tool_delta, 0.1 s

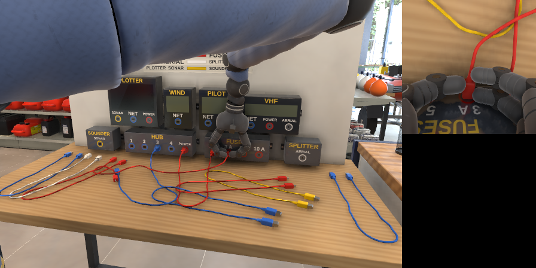R 95 374 1002, -9 98 16, -98 -12 16, 7, tips 0 -16 158, 15 11 158, -15 15 160. Base. Camera 413, 0 28 96, 100 0 0

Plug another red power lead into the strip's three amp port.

R500501501500500500495t500499499i500505501m500501499 B500500500
